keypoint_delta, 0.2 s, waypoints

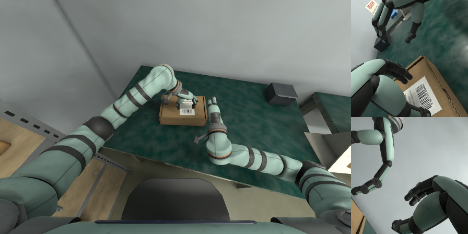R 154 404 321, 18 56 81, -9 -81 58, 39, tips 13 13 105, 18 64 105, 4 64 105. L 50 446 352, 0 100 0, -99 0 -13, 60, tips 13 -3 104, 18 -75 105, 4 -77 106. Base. Head 0 49. Camera 1345, 0 83 55, 100 0 0

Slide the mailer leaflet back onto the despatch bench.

R528476537533516461521548468t500504500i500496500m500496500 L453443503495499499504499500t500501500i500499500m501500500 B500500500
